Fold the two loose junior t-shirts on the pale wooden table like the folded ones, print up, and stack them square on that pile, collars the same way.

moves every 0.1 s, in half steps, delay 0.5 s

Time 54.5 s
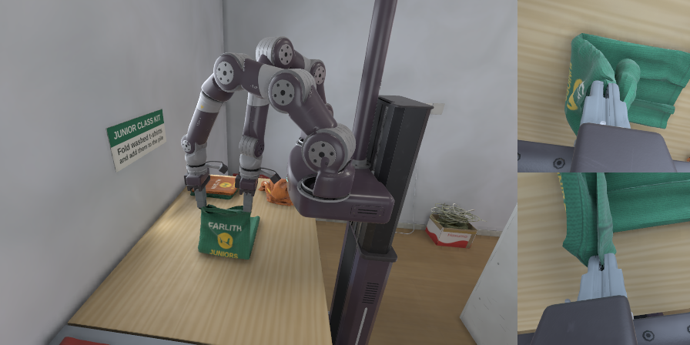C524 R491618434494600501513500599004e512495447 L451618442503600499513500599003e485506421

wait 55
R503500503499500498500 L503498503
R504502514498500496500 L504500514
R506506528499498494500 L503504527
R507510545500500489500 L504512544
R510516557498500486500 L506518557501498502500
R513522562499500487500 L506522563
R513524562499498492500 L506524563
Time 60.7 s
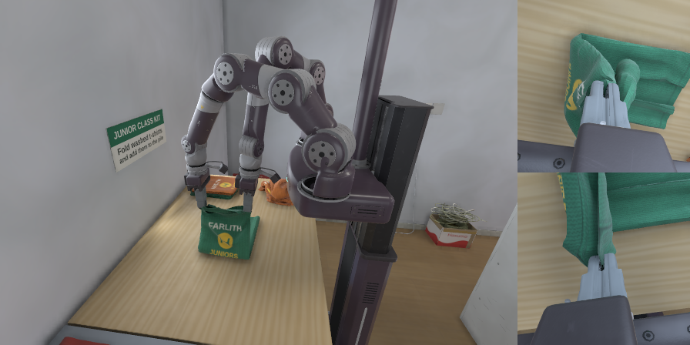C524 R492618435495600500513500599004e511495448 L451618443503600499513500599003e485506421

R514528560 L507528560
R514532555502500499500 L508532556
R515536553 L506536552
R513540549 L505540550
R512546545 L505544546
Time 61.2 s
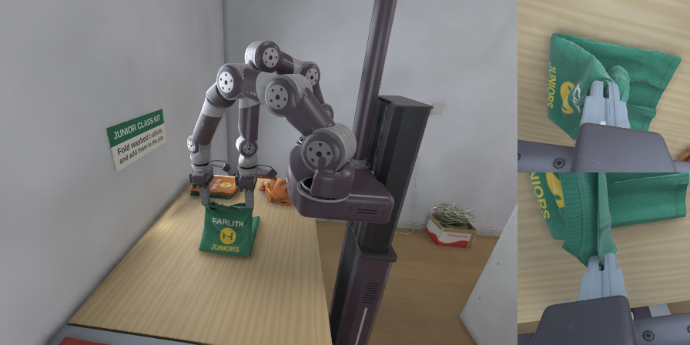C524 R493623448505600499512501599004e503497454 L452623456503600499512501599003e486512429

R512550541 L504546542
R510552537 L505552535
R510556531 L502556530
R508558523 L502558523
R507560516 L503560516
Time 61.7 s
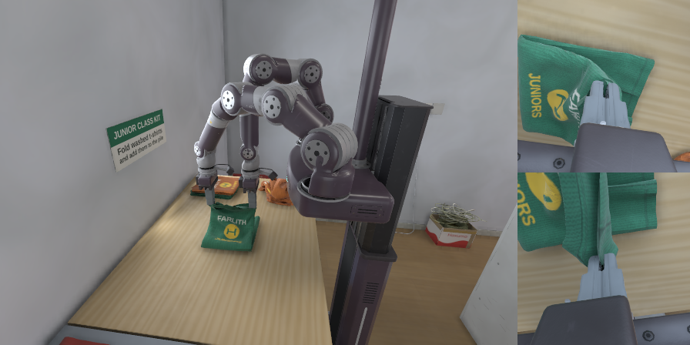C524 R495632463506600499513500599004e501505465 L454633471503600499512501599003e487524438

R506550508 L503550507
R505536502 L501534502
R504518498 L500516500e521556478
hold
L503498497
